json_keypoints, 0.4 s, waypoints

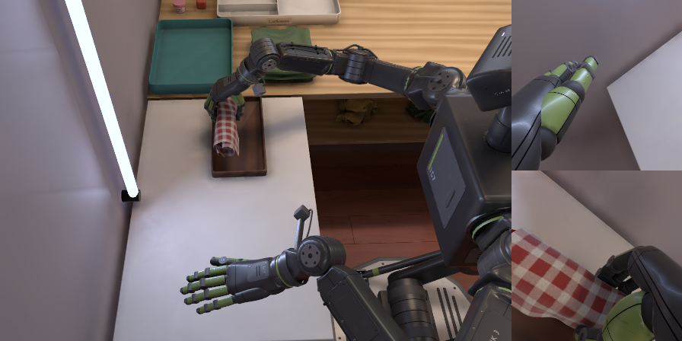R 563 -363 89, -1 0 -100, 100 2 -1, 43, tips 17 19 125, 21 77 125, 4 77 125, -12 76 122, -28 75 109. L 527 208 172, 20 0 -98, -98 1 -20, 30, tips 56 -104 74, 27 -144 96, 4 -153 102, -18 -145 98, -40 -123 85. Base. Camera 502 644 1085, -1 -63 -78, -100 2 0
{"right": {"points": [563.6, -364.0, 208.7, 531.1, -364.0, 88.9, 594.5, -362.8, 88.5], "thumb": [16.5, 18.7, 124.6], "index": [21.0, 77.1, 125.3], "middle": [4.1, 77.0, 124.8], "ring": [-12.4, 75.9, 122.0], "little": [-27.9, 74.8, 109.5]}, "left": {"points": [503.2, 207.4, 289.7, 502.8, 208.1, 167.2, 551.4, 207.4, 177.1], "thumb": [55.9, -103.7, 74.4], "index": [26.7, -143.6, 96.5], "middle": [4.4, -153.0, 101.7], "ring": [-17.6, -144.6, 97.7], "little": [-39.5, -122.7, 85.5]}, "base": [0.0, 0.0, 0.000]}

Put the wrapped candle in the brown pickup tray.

{"right": {"points": [562.0, -369.1, 199.8, 536.8, -369.1, 80.0, 585.3, -368.2, 79.6], "thumb": [16.6, 41.7, 119.4], "index": [20.8, 64.8, 123.5], "middle": [4.1, 72.4, 123.8], "ring": [-12.0, 72.8, 121.7], "little": [-27.9, 73.5, 109.5]}, "left": {"points": [503.5, 207.9, 289.3, 502.8, 208.4, 166.8, 551.8, 207.8, 176.7], "thumb": [56.0, -103.8, 74.5], "index": [26.8, -143.6, 96.6], "middle": [4.5, -153.0, 101.7], "ring": [-17.8, -144.0, 97.8], "little": [-39.5, -122.8, 85.4]}}
